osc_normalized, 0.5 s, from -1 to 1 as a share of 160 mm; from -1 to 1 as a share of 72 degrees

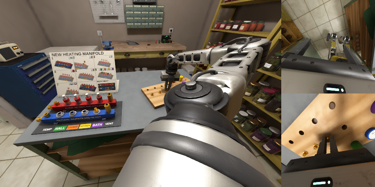R 169 -643 46, 0 0 -100, -88 -47 0, 12. L 306 264 318, 0 0 -100, 0 -100 0, 110. Base. Head -62 38. Camera 81 -76 428, 37 -69 -62, -88 -47 0

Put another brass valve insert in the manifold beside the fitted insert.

[0.093, 0.136, 0.375, 0.000, 0.000, 0.000, 0.86, 0.000, 0.000, 0.000, 0.000, 0.000, 0.000, -1.00, 0.000, 0.000, 0.000, 0.000, 0.000]
